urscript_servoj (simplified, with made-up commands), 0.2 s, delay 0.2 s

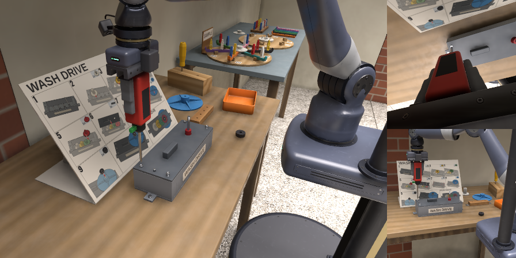R joints -45 46 47 0 87 45, 468 411 234, 1 0 -100, 0 -100 0, 42. Torso joints 496. Base. Camera 154 855 493, 33 -79 -51, -91 -41 4
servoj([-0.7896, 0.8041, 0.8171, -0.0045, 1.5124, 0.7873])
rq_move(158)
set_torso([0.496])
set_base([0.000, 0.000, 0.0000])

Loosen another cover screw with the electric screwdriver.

servoj([-0.7908, 0.8102, 0.8427, -0.0043, 1.4806, 0.7886])
rq_move(181)
set_base([0.000, 0.000, 0.0001])
